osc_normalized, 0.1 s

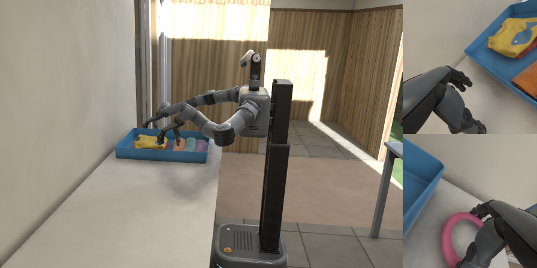R 758 -456 820, 1 0 -100, 96 -27 1, 96, tips 17 -17 120, 30 111 121, 6 113 121, -18 106 121. L 507 163 959, -1 0 -100, -98 19 1, 80, tips 16 1 123, 28 -95 125, 6 -95 125, -17 -95 121. Base. Camera 176 2010 1605, 8 -95 -30, -100 -9 3

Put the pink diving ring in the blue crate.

[0.000, 0.000, 0.028, 0.000, 0.000, 0.000, -1.00, 0.000, 0.000, 0.000, 0.000, 0.000, 0.000, 0.000, 0.000, 0.000, 0.000, 0.000, 0.000, 0.000, 0.000, 0.000, 0.000, 0.000, 0.000, -0.66, 0.000, 0.000, 0.000, 0.000, 0.000, 0.000, 0.000, 0.000, 0.000, 0.000, 0.000, 0.000, 0.000, 0.000, 0.000]
